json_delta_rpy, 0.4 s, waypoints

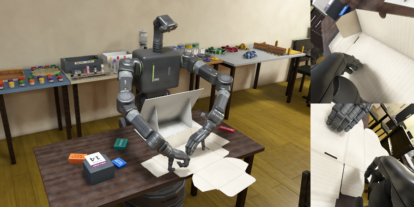R 635 -208 28, 17 10 -98, 13 98 12, 27, tips 16 17 107, 16 76 107, 6 44 75, -10 40 66, -21 39 60. L 513 -19 16, 6 -1 -100, 12 99 0, 89, tips 19 4 125, 20 -100 125, 3 -101 124, -12 -99 122, -28 -99 105. Base. Camera 1576 -886 885, -80 45 -40, 48 88 3

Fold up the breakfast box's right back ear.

{"right": {"position": {"x": 1.3, "y": 0.1, "z": -17.5}, "rotation": {"roll": -0.1, "pitch": 0.0, "yaw": 0.0}, "thumb": {"thumb_x": 0.6, "thumb_y": -0.4, "thumb_z": -0.5}, "index": {"index_x": -0.1, "index_y": -0.1, "index_z": 0.0}, "middle": {"middle_x": 0.0, "middle_y": 0.0, "middle_z": 0.1}, "ring": {"ring_x": 0.5, "ring_y": -0.1, "ring_z": 0.2}, "little": {"little_x": 0.4, "little_y": 0.0, "little_z": 0.0}}, "left": {"position": {"x": -2.1, "y": 6.0, "z": -18.9}, "rotation": {"roll": 1.4, "pitch": 0.2, "yaw": -0.4}, "grip": 0.91, "thumb": {"thumb_x": -3.5, "thumb_y": 0.4, "thumb_z": -0.2}, "index": {"index_x": 0.8, "index_y": 1.8, "index_z": 0.6}, "middle": {"middle_x": 1.2, "middle_y": 2.5, "middle_z": 1.6}, "ring": {"ring_x": 0.0, "ring_y": -0.2, "ring_z": 0.0}, "little": {"little_x": 0.5, "little_y": 0.5, "little_z": 0.4}}, "base": {"forward": 0.1, "left": 0.1, "turn_left": 0.0}}
